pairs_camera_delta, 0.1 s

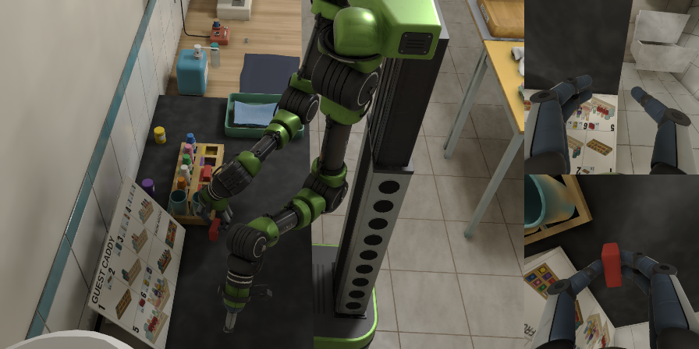R -144 151 1642, 0 70 71, 96 19 -19, 19, tips 0 -18 145, 12 18 147, -12 19 147. L -84 352 1337, -20 64 74, -6 74 -67, 55, tips 0 37 145, 12 -35 147, -12 -35 147. Base. Camera 1416, 2 -67 -74

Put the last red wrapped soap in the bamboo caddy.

R: position x=+18 y=-29 z=+16 rotation rx=+0.6 ry=-2.1 rz=-2.8 grip=-15 thumb thumb_x=+0 thumb_y=+9 thumb_z=-3 index index_x=+0 index_y=-8 index_z=-3 middle middle_x=+0 middle_y=-7 middle_z=-2 | L: position x=+0 y=+0 z=+0 grip=+1 thumb thumb_x=+0 thumb_y=+0 thumb_z=+0 index index_x=+0 index_y=+0 index_z=+0 middle middle_x=+0 middle_y=+0 middle_z=+0 | base forward=+0 left=+0 turn_left=+0.0
